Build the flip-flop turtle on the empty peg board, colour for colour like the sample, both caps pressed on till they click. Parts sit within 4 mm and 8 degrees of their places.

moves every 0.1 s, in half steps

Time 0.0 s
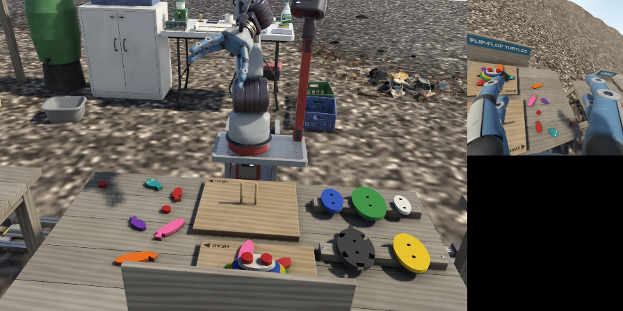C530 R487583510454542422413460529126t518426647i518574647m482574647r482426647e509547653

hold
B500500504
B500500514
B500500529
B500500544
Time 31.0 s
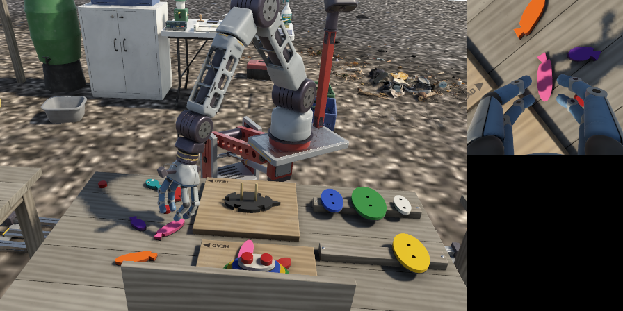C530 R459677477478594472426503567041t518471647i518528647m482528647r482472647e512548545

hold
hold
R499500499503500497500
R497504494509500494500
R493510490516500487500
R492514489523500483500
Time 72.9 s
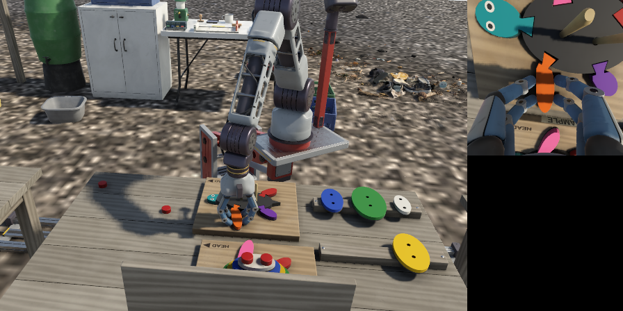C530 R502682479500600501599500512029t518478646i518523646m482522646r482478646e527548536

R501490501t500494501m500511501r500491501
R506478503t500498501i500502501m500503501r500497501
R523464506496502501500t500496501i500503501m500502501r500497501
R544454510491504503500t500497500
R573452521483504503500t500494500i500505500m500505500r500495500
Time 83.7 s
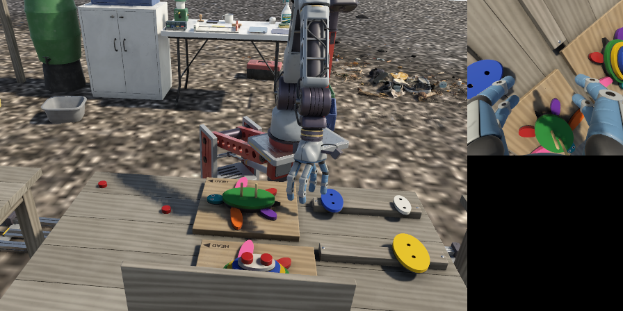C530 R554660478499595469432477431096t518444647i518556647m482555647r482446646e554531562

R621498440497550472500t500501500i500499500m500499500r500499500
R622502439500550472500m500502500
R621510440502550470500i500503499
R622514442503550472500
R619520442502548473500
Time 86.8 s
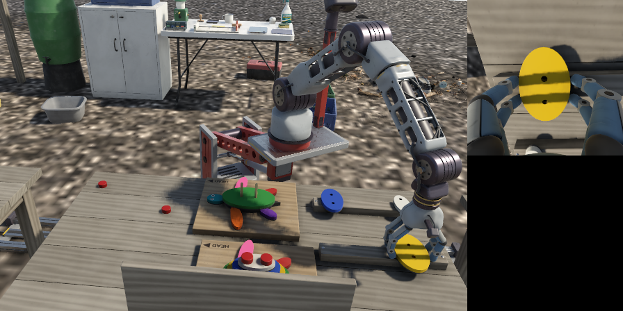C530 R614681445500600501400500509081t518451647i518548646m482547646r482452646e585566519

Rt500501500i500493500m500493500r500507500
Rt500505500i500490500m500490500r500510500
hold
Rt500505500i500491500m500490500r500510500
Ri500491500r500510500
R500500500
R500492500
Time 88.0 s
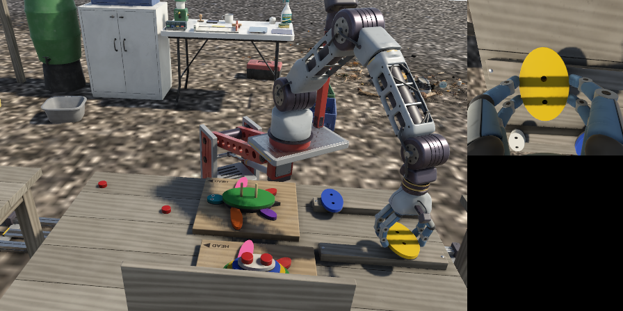C530 R604672450500600500400500494074t518453647i518544647m482544647r482454647e580558524

R398456553500456500500
R391460557500454500500
R388466557501452501500
R386468558501450501500
R386472558501450501500
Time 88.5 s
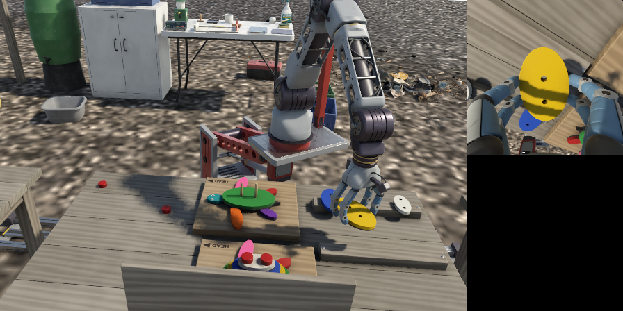C530 R576663465500600500411500454074t518453647i518544647m482544647r482454647e565544538

R385474560500450500500
R386480558501450501500
R385482560501450501500
R385484560501450501500
R383486561500450500500
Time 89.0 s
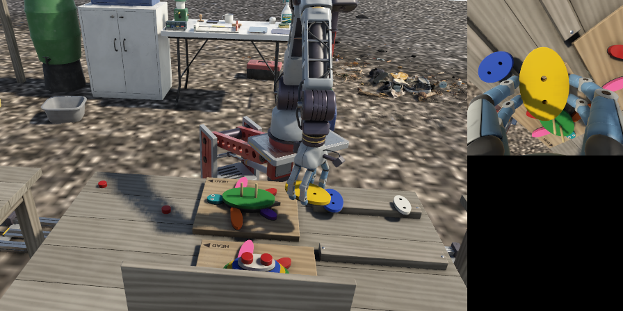C530 R547658480501600500440501420074t518453647i518544647m482544647r482454647e552535552

R385492560500448500500
R385496560501448501500
R386500558501450501500
R392506555500452503500
R409512547500460503500
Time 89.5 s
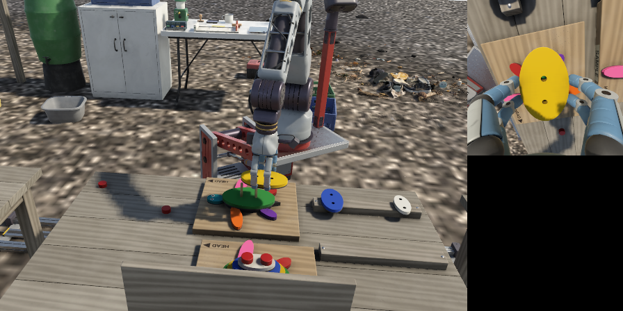C530 R519658495501600500479500402074t518453647i518544647m482544647r482454647e543532561

R430518535501470501500
R456518521501482501500
R479516510501490501500
R494508503
hold
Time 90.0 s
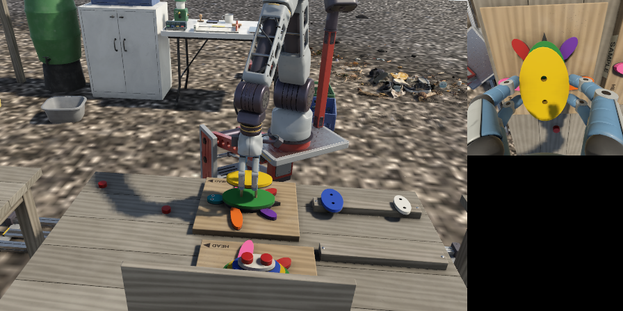C530 R511661500500600501491501400074t518453647i518544647m482544647r482454647e538532561

hold
hold
R500500500
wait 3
R500502500
R500508500
R500516500
R500526500
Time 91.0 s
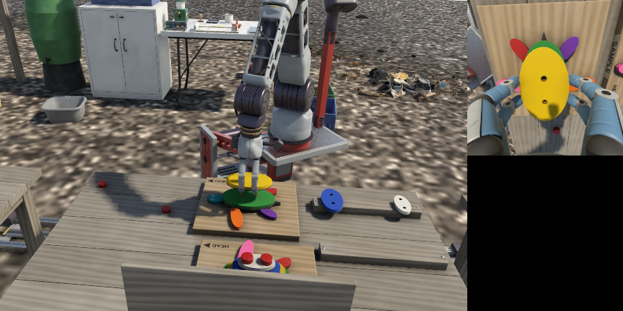C530 R511663499500600501491501400074t518453647i518544647m482544647r482454647e538533560

R500538500
R500550500
R500554500
R500542500
R500524500
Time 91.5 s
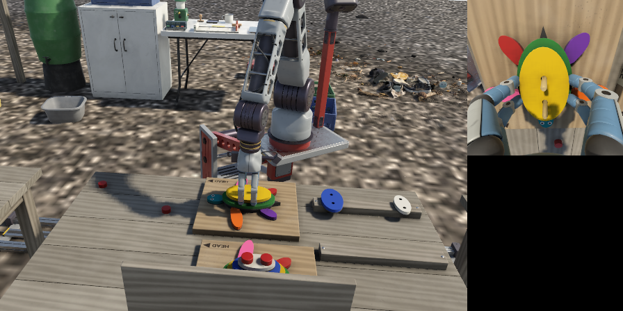C530 R511675499500600501491501400074t518453647i518544647m482544647r482454647e534537552

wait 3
Rt500502500i500497500m500496500r500505500
R500500500t500499500i500500501m500499500r500500501
Ri500501500m500501500r500499500
Rt500499500
Rt500499500i500501500m500501500r500499500
Rt500499500i500502500m500501500
Rt500495500i500506500m500506500r500496500
R500498500t500494500i500510500m500510500r500494500
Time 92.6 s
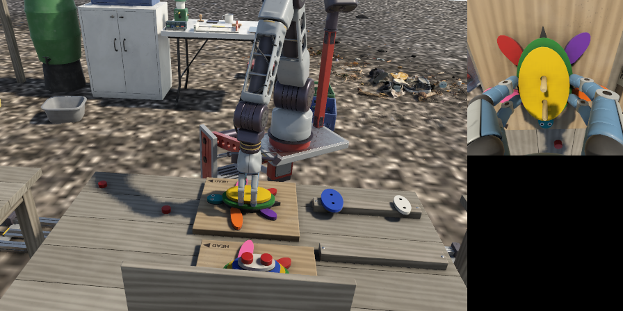C530 R511675499500600501491501400081t518450647i518547647m482547647r482451647e534537552

R501490499t500496500i500509500m500508500r500496500
R506478500500502500500t500502500i500502500m500501500r500500499
R517464503497512500500t500502500m500499500r500501500
R534452503494524500500t500505500i500499500m500499500
R561448508487542501500t500503500i500497500m500497500r500503500
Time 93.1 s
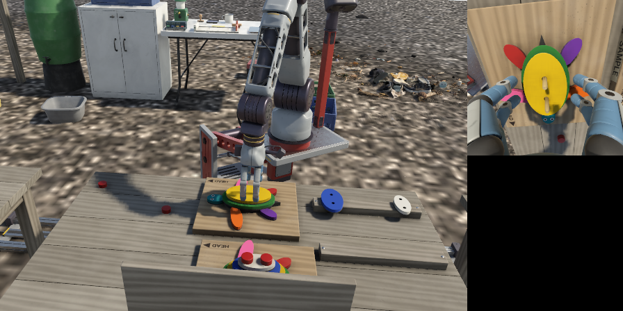C530 R514668500500600499482499402088t518449647i518553647m482553647r482448647e538534557

R583452508482558501500t500501500
R602466512475570497500t500504500i500492500m500492500r500509500
R612484511472576491500t500500499i500499500m500498500r500502500
R613498512476580484500t500502500i500497500m500497500r500503500
R614510511482580479500t500502500i500497500m500498500
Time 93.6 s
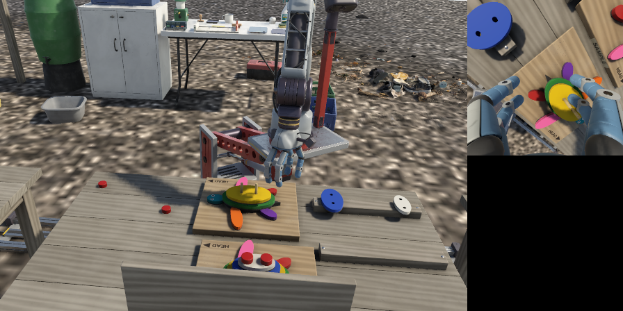C530 R539661502497598480430484431081t518452646i518548647m482548647r482454647e551527575

R616518510489580474500t500500501i500500499m500500499r500501500
R619522510496580470500t500503500i500494500m500494500r500507500
R612524508502576470500t500501500i500499500m500499500r500501500
R600526508505568473500i500497500m500497500r500502500
R576522506504552479500t500501500i500501500m500501500r500497500
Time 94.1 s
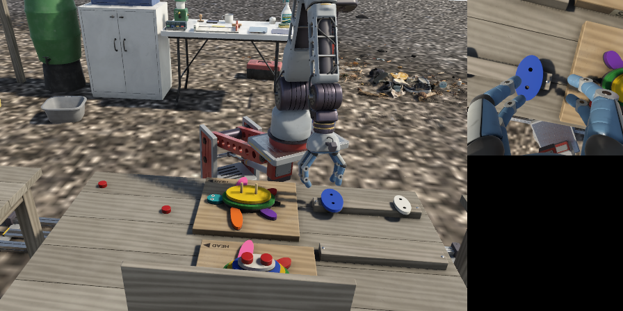C530 R568666504503597476400501491074t518454647i518544647m482544647r482457647e558528573

R551516503503534486500r500498500
R525510503501518493500
hold
R503500500
R501500499
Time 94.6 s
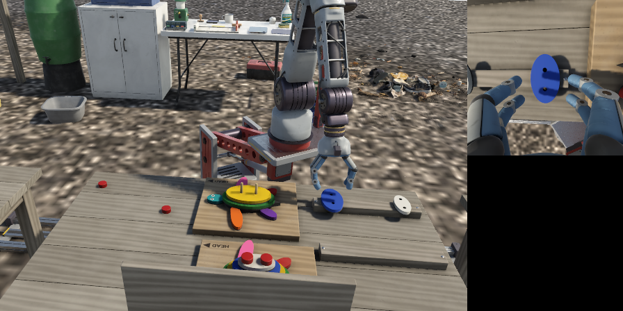C530 R574668504505597477400507507074t518455647i518545647m482545647r482456647e560528570

hold
hold
R500504497506500500500
R500510494510500502500
R502522490518500504500
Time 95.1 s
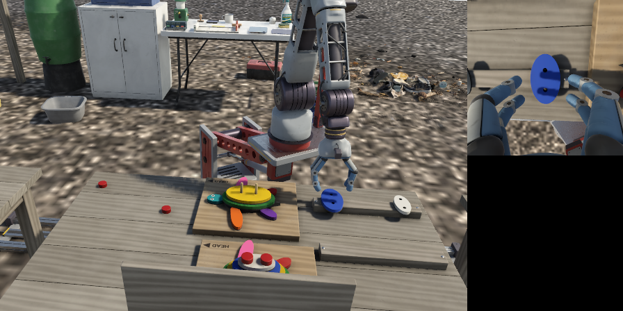C530 R575670504505598481400506507074t518455647i518545647m482545647r482456647e560529568

R503528486525500506500
R504536484528500506500
R503536489523500506500
R501534493514500503500
R501526496507500501500t500502500i500498500m500498500r500502500
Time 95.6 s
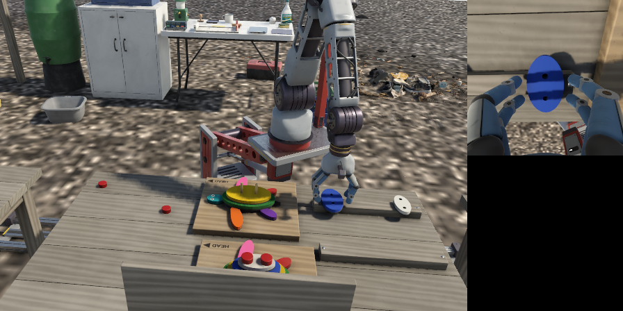C530 R575678502500600500400500508074t518455647i518545647m482545647r482456647e564535552

R500518497t500505500i500495500m500495500r500505500
R500512500
R500506500t500505500i500495500m500495500r500505500
Rt500505500i500495500m500495500r500505500
Ri500495500m500495500
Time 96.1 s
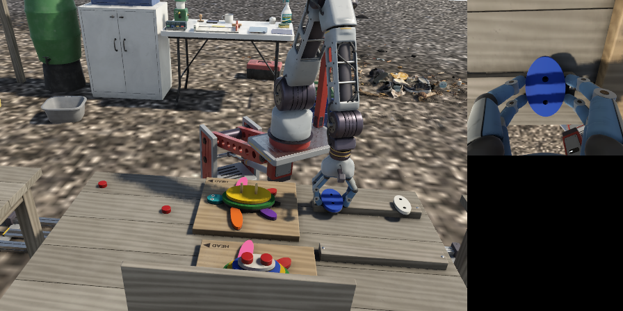C530 R575680501500600500400500508061t518462647i518540647m482539647r482461647e565537549

Rt500501500i500498500m500498500r500502500
Rt500505499i500493499m500493499r500507499
Rt500506499i500491499m500491499r500509499
Rt500507499i500490499m500490499r500509499
hold
R500500500
R499494501
R494484500500496500500i500492499
R477470500500484500500
